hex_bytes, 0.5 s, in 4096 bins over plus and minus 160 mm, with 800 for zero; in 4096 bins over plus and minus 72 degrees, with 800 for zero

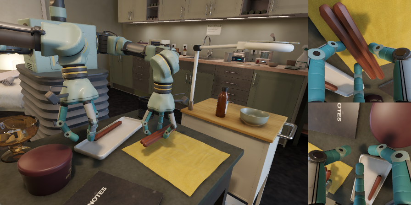R -172 244 437, 15 98 -14, -71 21 67, 37, tips 0 -27 146, 23 13 146, -23 13 146. L 34 301 578, -1 100 1, 78 1 -62, 49, tips 0 26 146, 29 -21 148, -29 -21 148. Base. Camera 1114, 2 31 95, 100 -5 0

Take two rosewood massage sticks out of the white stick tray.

800800800800800800BCC80080080080080080080080080087B9889AA807809845C32800800800800800800800800800800800800
